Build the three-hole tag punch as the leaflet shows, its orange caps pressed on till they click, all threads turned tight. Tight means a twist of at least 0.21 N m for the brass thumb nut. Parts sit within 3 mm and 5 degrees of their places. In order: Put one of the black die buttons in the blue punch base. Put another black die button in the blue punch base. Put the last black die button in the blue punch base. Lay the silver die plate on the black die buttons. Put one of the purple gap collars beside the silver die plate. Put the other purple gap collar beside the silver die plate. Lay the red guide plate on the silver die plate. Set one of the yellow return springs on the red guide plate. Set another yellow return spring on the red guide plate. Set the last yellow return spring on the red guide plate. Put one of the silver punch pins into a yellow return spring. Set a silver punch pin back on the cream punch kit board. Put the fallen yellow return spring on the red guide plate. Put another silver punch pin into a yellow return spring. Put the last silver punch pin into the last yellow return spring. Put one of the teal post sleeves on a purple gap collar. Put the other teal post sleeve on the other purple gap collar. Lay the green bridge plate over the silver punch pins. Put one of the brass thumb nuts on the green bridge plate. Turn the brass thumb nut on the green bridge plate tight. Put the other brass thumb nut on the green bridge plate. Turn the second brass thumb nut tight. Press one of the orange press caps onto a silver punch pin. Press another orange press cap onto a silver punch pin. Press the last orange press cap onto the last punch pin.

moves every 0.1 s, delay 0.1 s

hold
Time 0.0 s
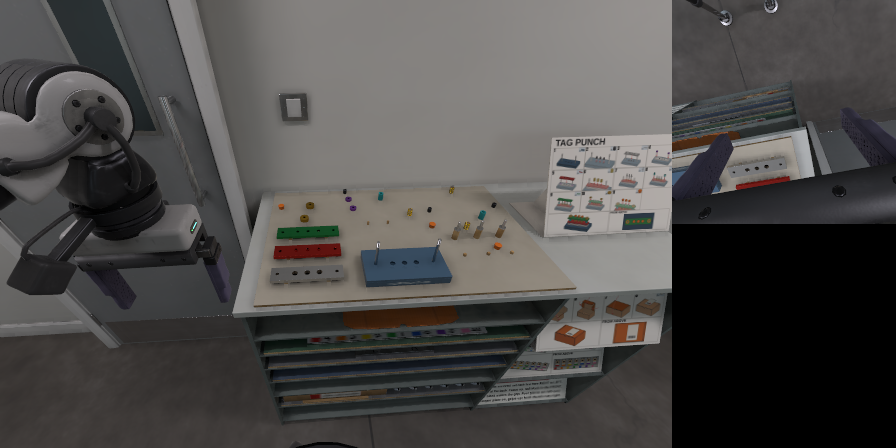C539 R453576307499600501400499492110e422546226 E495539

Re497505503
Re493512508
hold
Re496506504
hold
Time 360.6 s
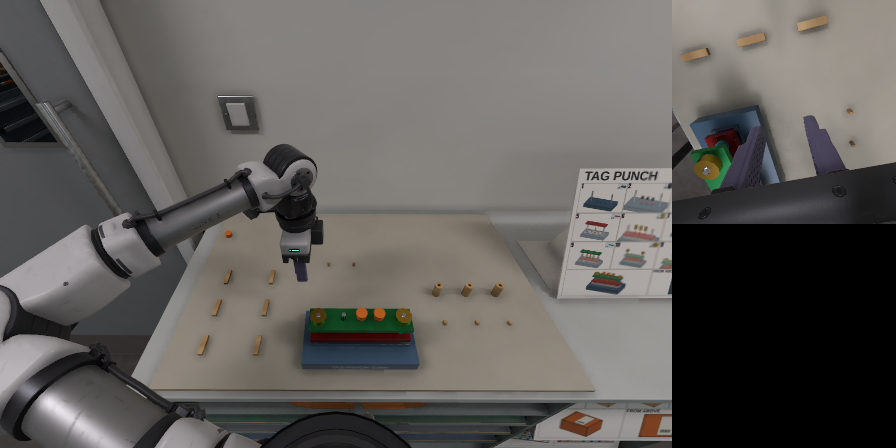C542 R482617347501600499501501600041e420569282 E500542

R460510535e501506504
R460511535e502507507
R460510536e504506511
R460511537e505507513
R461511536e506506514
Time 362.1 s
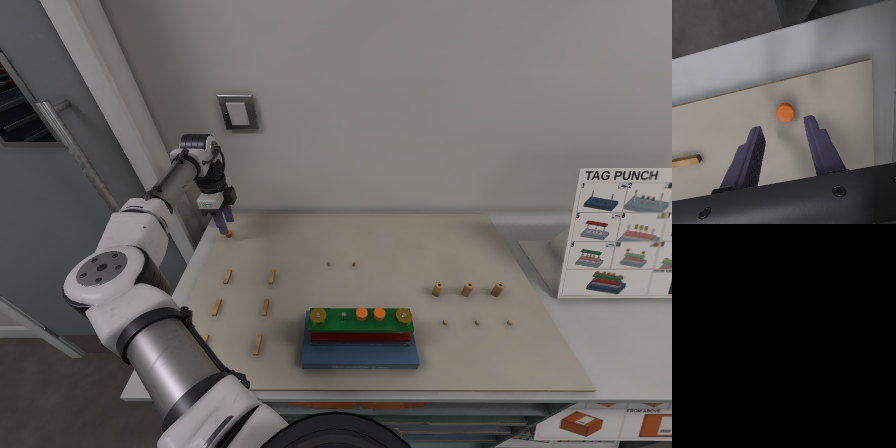C542 R427633396501600500502500600041e434579307 E500542

hold
R500502500
hold
hold
R500502500
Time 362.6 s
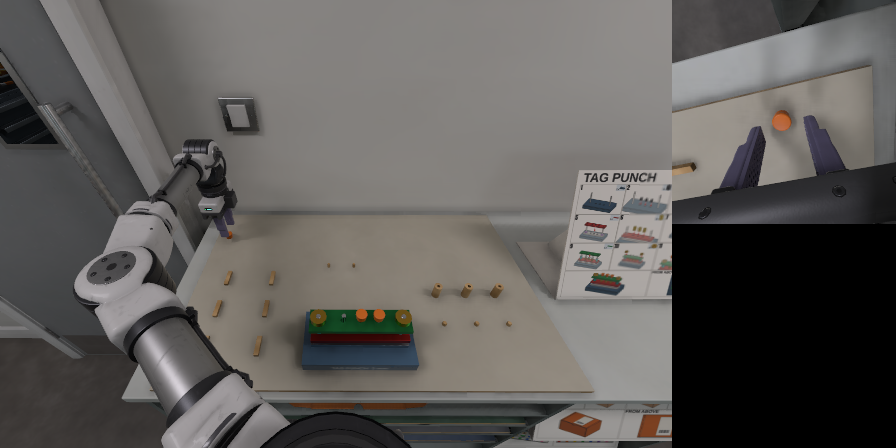C542 R427636397500600500502500600041e434581307 E500542

R499506499
R499510499
R499512499
R500511499
R500508499
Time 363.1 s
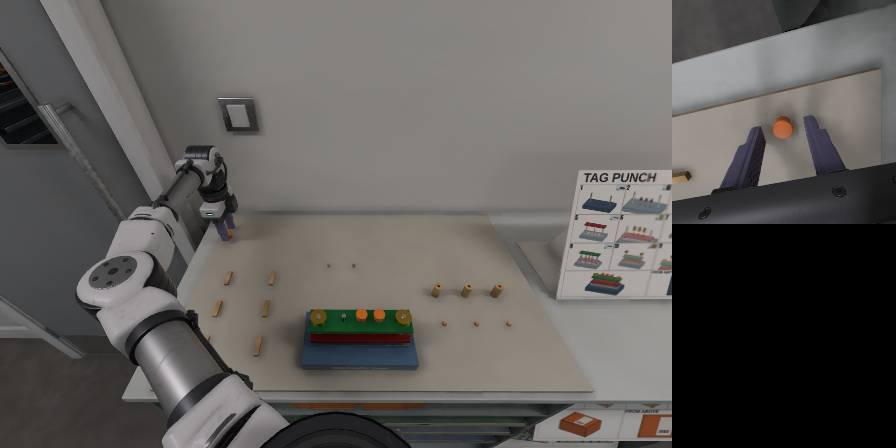C542 R426640396500600500502500600041e433583306 E500542

R500504500
hold
hold
R500500500500500500460
hold
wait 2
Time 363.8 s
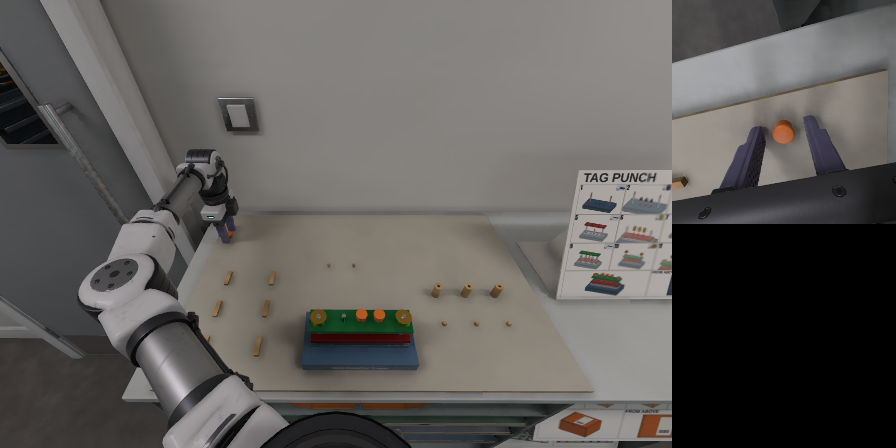C542 R426641396500600500502500600034e433584306 E500542

hold
hold
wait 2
R501495499
R503490497
R510484491
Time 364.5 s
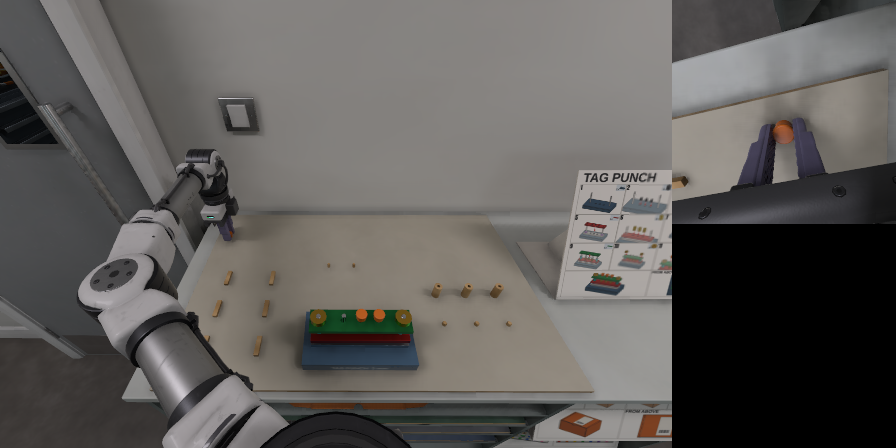C542 R427640396500600500502500600019e433583305 E500542

R518481484
R526481475500500500500e483488476
R533484468e482489473
R538485463e483493472
R540487462e485496472
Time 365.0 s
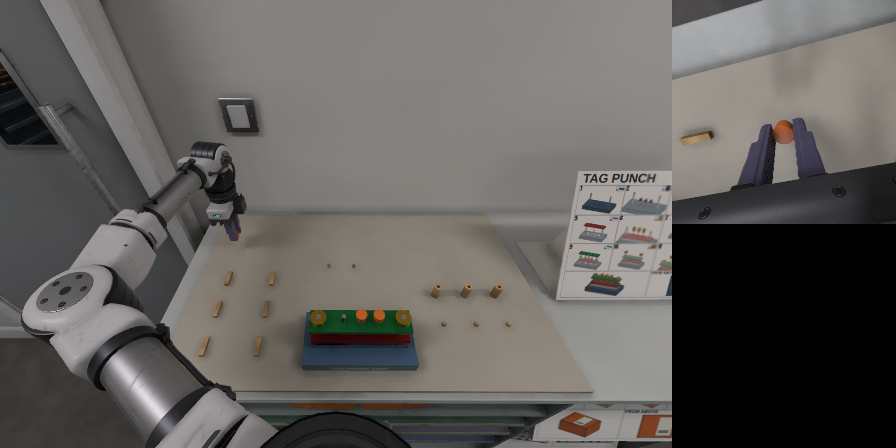C542 R439631384499600500502500600019e424578293 E500542

R540487462e488494476
R540488461e491492480
R540487462
R540486462500500499500
R541487462
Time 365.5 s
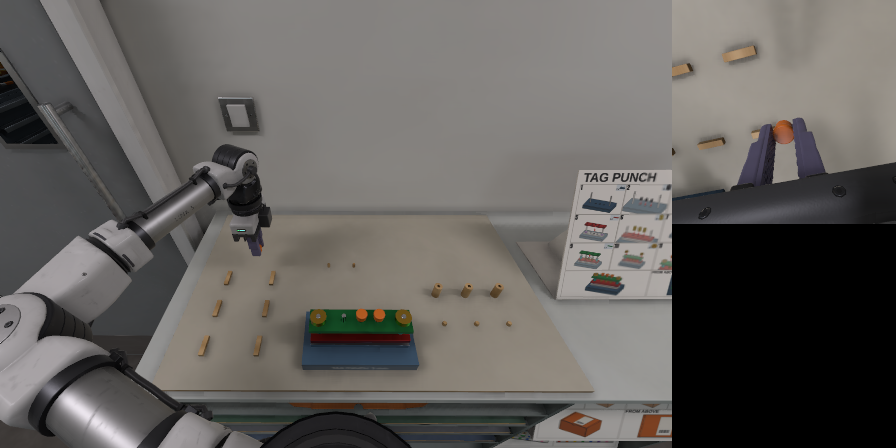C542 R460624364499600500502500600019e419575282 E500542

R540487461e497492490
R540487462e499490494
R540487462e500489496
R540488462e501490499
R540487462e503489503
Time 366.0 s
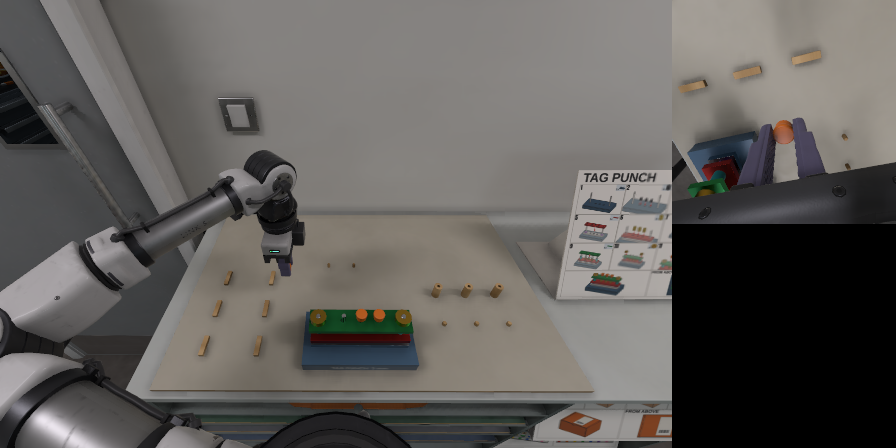C542 R481618343499600501502499600019e418570278 E500542

R541487462e504488506
R540488462
R537490465
R532494470
R524500478
